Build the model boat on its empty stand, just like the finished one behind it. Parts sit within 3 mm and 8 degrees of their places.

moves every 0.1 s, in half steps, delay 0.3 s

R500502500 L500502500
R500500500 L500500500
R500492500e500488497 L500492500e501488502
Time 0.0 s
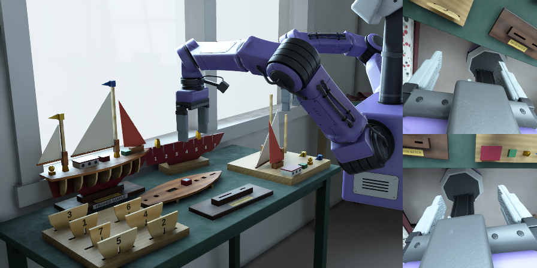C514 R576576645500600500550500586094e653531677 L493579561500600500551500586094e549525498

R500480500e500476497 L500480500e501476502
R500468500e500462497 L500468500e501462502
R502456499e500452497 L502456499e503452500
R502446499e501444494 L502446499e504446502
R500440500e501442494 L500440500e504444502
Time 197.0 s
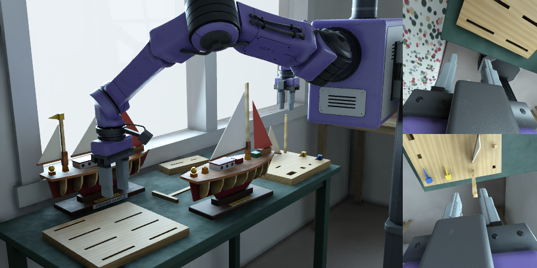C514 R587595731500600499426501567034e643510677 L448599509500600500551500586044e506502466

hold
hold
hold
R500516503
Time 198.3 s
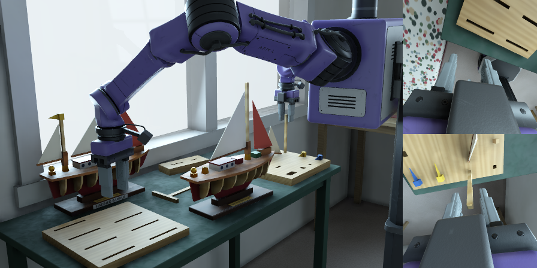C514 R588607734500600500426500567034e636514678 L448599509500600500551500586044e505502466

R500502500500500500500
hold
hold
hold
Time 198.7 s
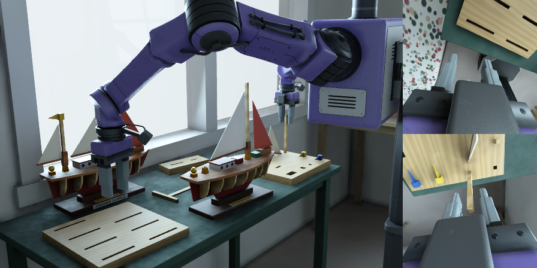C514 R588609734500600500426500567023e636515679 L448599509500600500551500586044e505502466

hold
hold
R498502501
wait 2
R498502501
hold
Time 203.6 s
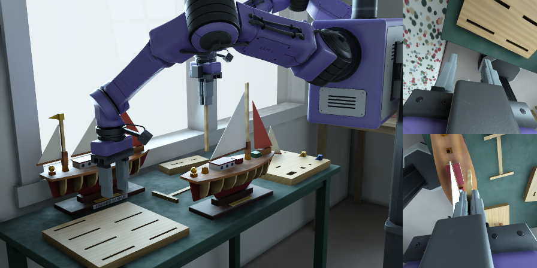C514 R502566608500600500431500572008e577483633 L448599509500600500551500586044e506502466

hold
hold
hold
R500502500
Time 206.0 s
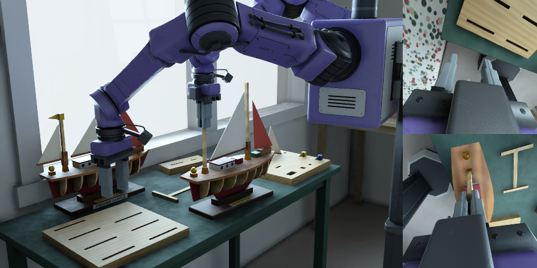C514 R501579591500600500431500572008e570488622 L448599509500600500551500586044e505502466

hold
hold
R500502500
hold
hold
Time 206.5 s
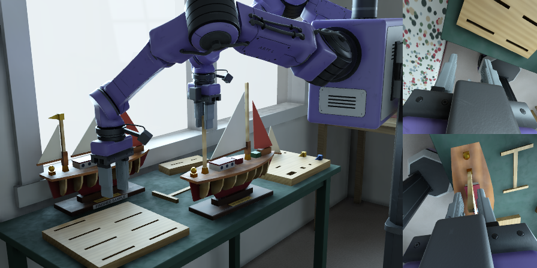C514 R501579591500600500431500572027e570488622 L448599509500600500551500586044e505502466

hold
hold
R500488500
R501472502
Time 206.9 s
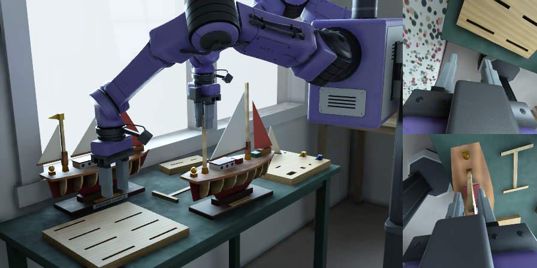C514 R501579591500600500431500572026e570488622 L448599509500600500551500586044e505502466

R500452500e515478509
R502442503500502500504
R504446515500512500500
R510454535502526499500
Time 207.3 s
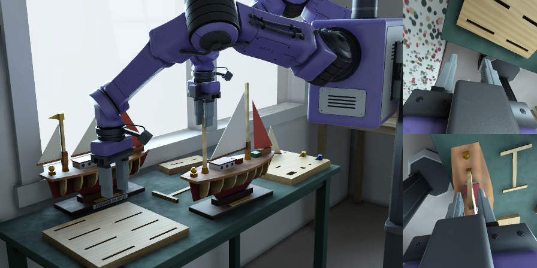C514 R501578591500600500431500572026e570488622 L448599509500600500551500586044e505502466

R517466568500546497500
R525474599502562496500
R536482619501574494500
R545492627501578494500
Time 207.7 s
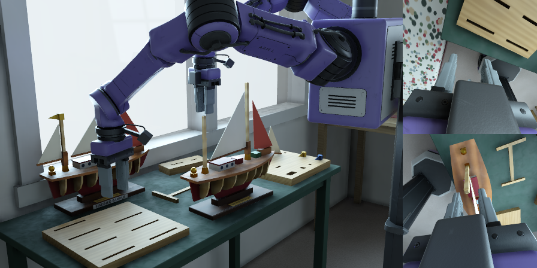C514 R502567594500600501437500578030e573483624 L448599509500600500551500586044e505502466

R553500625501580494500e550470542
R559508623501580494500e550474542
R563514621501582494500e549478541
R567518620500580493500
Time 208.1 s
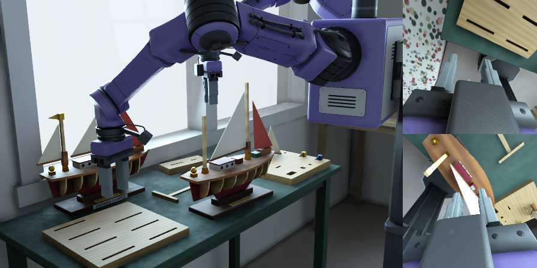C514 R506564611502600500469500595030e580477630 L448599509500600500551500586044e505502466

R567522617500580493500
R569524616500580493500
R570524615498582494500
R570526615498580494500
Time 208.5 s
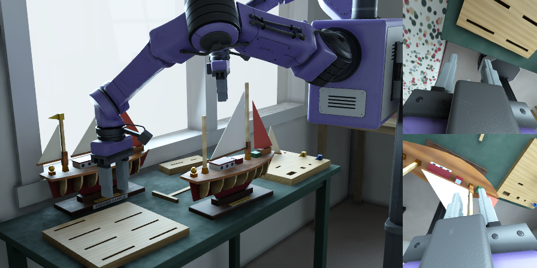C514 R518566634506600498522501598030e588473637 L448599509500600500551500586044e506502466

R569526613496580495500
R571528612496580495500e538502539
R571528612496580495500e539506541
R571530612498580497500
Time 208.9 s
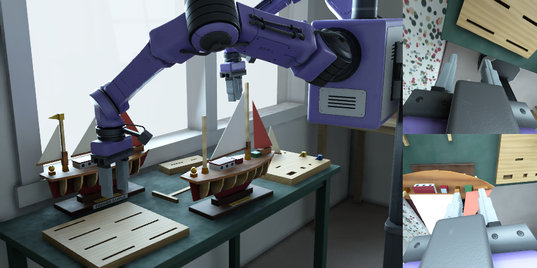C514 R530570654507600493564501577030e595472643 L448599509500600500551500586044e506502466

R571530612496580498500
R570530610496580498500
R568532612496580498500
R568534612496580498500
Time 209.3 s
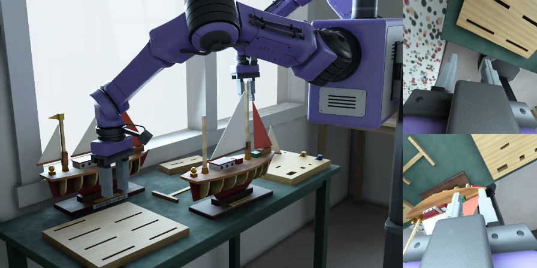C514 R540574670505599488589500545030e601473650 L448599509500600500551500586044e505502466

R568536612496580501500
R568538612496580501500
R568540612496580501500e534540544
R565544611497582502500
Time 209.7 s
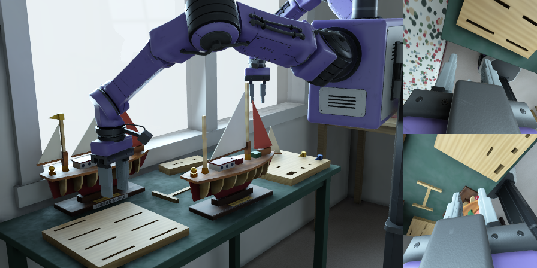C514 R552579689500599484600500499030e605477656 L448599509500600500551500586044e505502466

R563550608497580502500
R560560601497578502500
R545572579498572504500
R529582554498566504500
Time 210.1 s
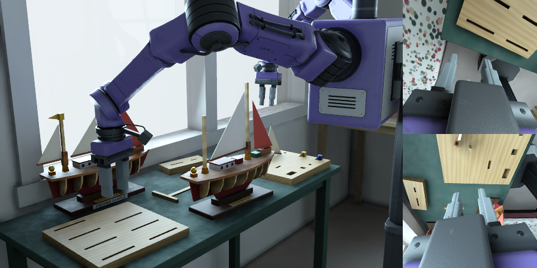C514 R564586710490598483585500448030e610484664 L448599509500600500551500586044e506502466

R512582529500556503500
R504572512500544503500
R498548501501528502500
R499526498
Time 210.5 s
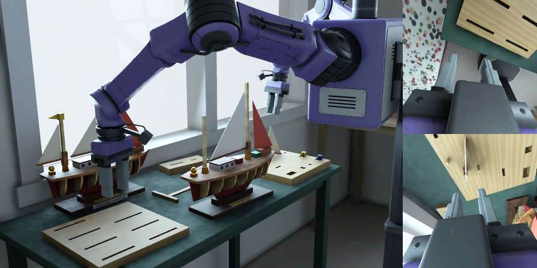C514 R571596722483598486560500420030e613494670 L448599509500600500551500586044e506502466

hold
hold
hold
hold
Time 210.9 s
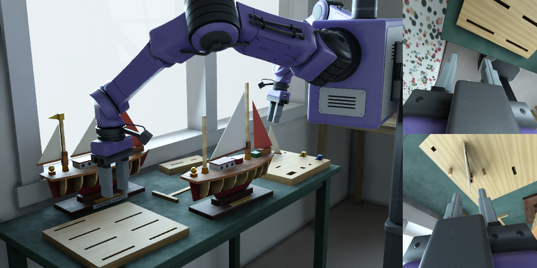C514 R572606724479597490542500409030e611499672 L448599509500600500551500586044e506502466

R498514501
R498528501
R501546502
R501558502
R501564502
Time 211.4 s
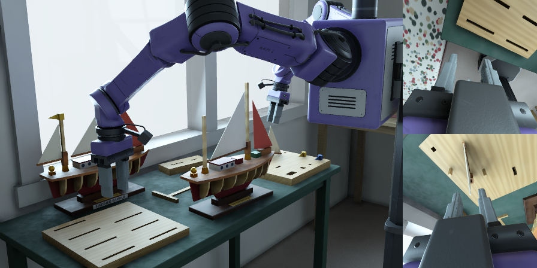C514 R572606724479597490543500410030e611499672 L448599509500600500551500586044e506502466

R500564500
R500552500
R500538500
R500522500
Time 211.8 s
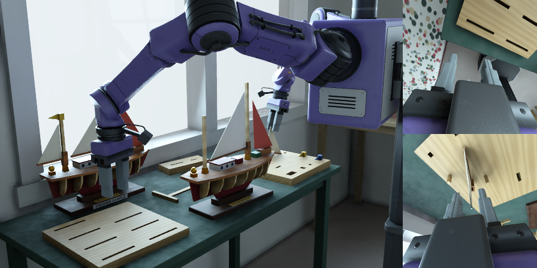C514 R572616724480597490543500410030e610505673 L448599509500600500551500586044e506502466

hold
hold
R500502500498500501470
hold
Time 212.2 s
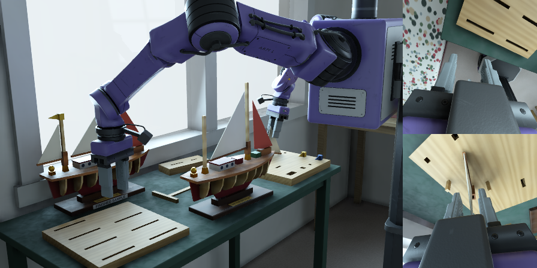C514 R572622724480597490543500410030e609511674 L448599509500600500551500586044e506502466

hold
hold
hold
hold
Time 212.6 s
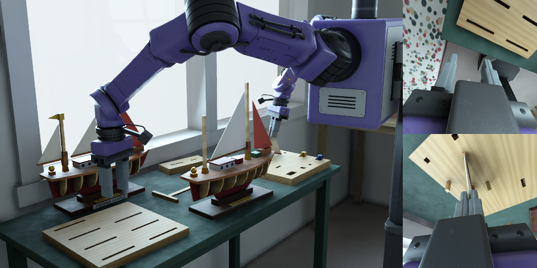C514 R572622724479597490543500410005e609512675 L448599509500600500551500586044e506502466

R500492500
R499478498
R493460490
R483448478502498499500
R466432453502482499500
R453422433502462496500
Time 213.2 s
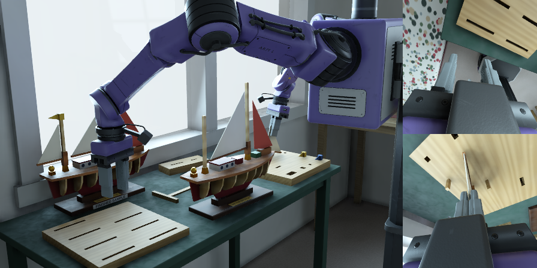C514 R572620724479597490543500410005e609510674 L448599509500600500551500586044e506502466

R442412418502438496500
R440410412502426496500
R439410411502418496500
R441412409504414495500
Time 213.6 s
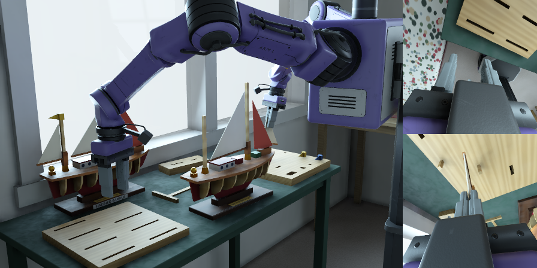C514 R566608716481598489553501415005e608499671 L448599509500600500551500586044e506502466

R441416409504414495500
R438418406505414496500e489442453
R437424402503414498500
R438428399504414499500
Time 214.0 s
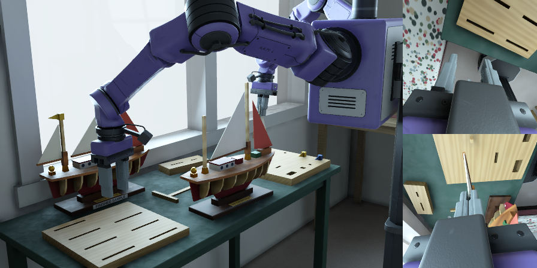C514 R557595703489598484582501443005e605487663 L448599509500600500551500586044e506502466

R438434396504414499500
R437436395506414501500
R437442392506416501500
R436446390504416502500
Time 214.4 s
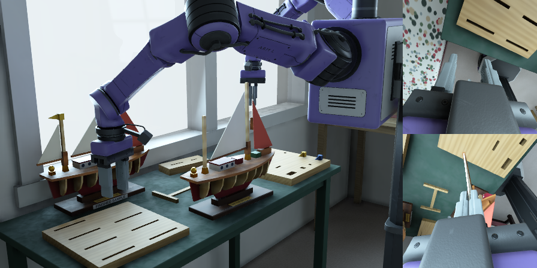C514 R547581687498599484599500490005e602478656 L448599509500600500551500586044e505502466

R436450390504416502500
R438454389504416502500
R436456387504416505500e480488465
R435458386504416505500e477494467
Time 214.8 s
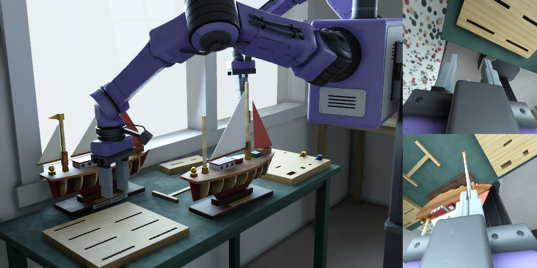C514 R535569667505599489590500544005e599472647 L448599509500600500551500586044e505502466

R435462383502416506500
R436464383501416504500
R436466383501416504500
R434468382501416504500
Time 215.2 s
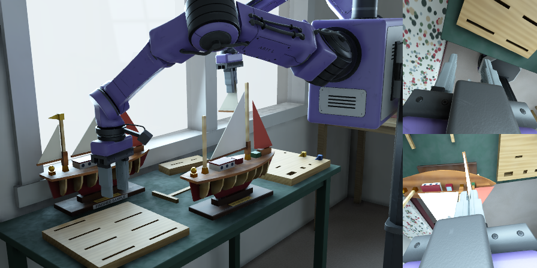C514 R524561648507600495558500582005e595470641 L448599509500600500551500586044e505502466

R435468379499416506500
R435468379498416507500
R436468380498416507500
R436470380498416507500e452532461
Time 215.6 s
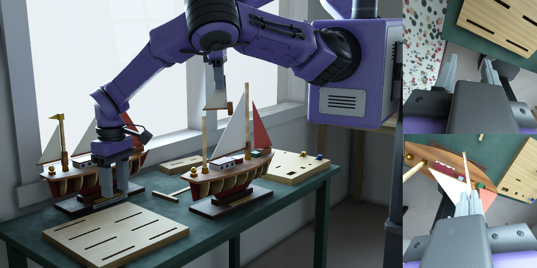C514 R513555628506600500512500599005e588471634 L448599509500600500551500586044e506502466

R434470382498418507500
R437470385496420505500
R446476400496436505500
R459486420498456504500
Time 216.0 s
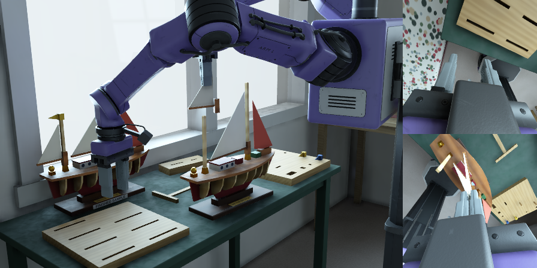C514 R502549608503600501463500593005e581475627 L448599509500600500551500586044e506502466

R476494453500476503500
hold
hold
hold
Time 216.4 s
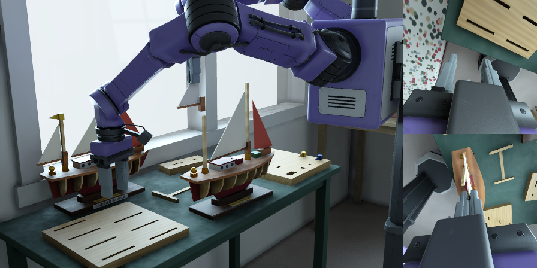C514 R493545591500600500433500574005e573482618 L448599509500600500551500586044e506502466

hold
hold
R508504491
R517504482
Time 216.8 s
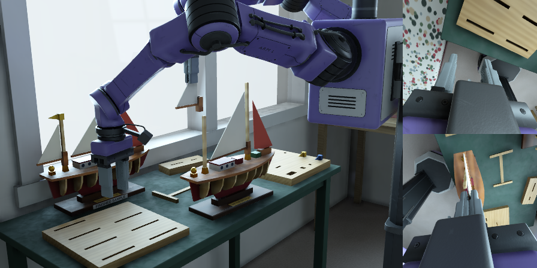C514 R492545590500600500431500572005e571483616 L448599509500600500551500586044e506502466

R521506479
R520508480
R513512487
R505514494
